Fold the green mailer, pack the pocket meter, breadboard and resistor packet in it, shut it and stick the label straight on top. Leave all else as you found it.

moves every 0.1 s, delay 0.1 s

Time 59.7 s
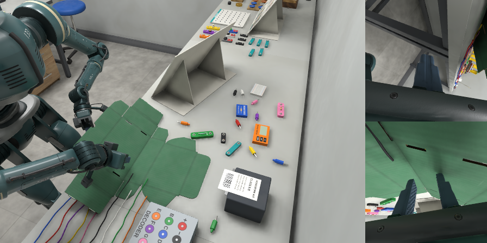C543 R450684397523577560406501535034e381620319 L411702428531554422522416451000e398665546

hold
hold
hold
R499508500500500500491
R497516500 L502499500
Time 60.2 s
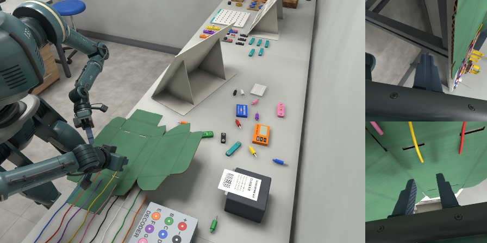C543 R449684397522577560406500535034e381620319 L411702428531554422522416450000e398665546

R497519500 L513494495
R499515500 L525488490
R500509500 L524478489
L516471490501500500500
L506468482502500500500e524499480
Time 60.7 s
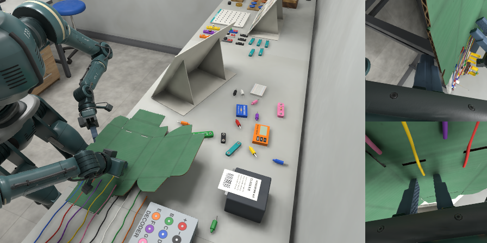C543 R449690397523576561406501535024e381623319 L418696425531555422523416450000e406663542

L501471474503501500500e526505468
L505473473506501501500e532501462
L516476478509501502500
L528482481511502502500
L534493482511503502500
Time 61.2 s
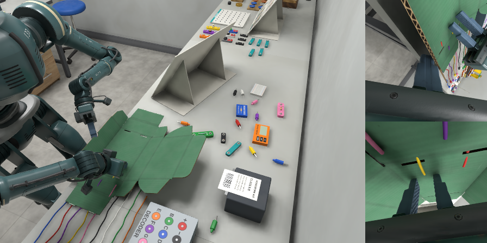C543 R449689396523576561406500535024e381623319 L421684415529563428524422442000e418662529

L531501485510502502500
L525508490509502501500
L520513493508502501500e512491486
L517514495506501501500e508493489
L513512496504500500500
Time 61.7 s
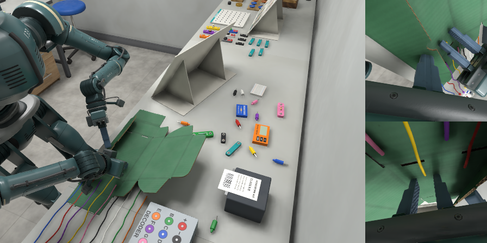C543 R449690396524576560406501535024e381623319 L434685410523576439523435428000e429655517

hold
hold
hold
hold
hold
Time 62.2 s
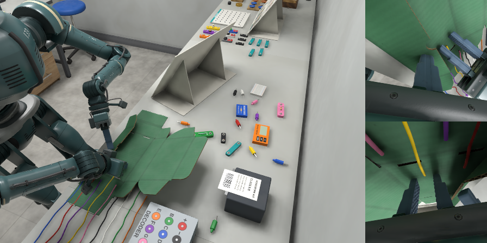C543 R449690396524576560406501535024e381623319 L435686409523577441523437426000e431654515

hold
hold
hold
hold
hold
